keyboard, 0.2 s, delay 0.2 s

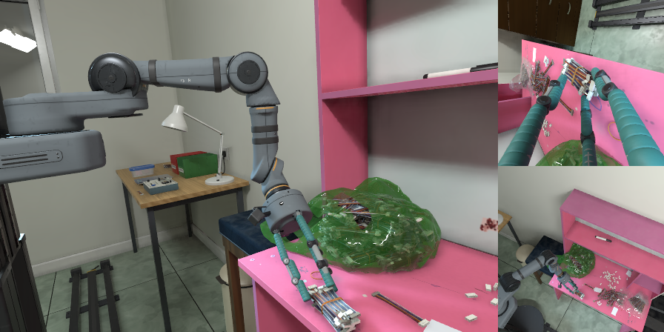R 110 335 505, 26 64 -72, -93 38 0, 53. Camera 371, -2 18 98, 100 8 0

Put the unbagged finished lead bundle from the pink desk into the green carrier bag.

> a8 r14 w16 i1 q7 x13
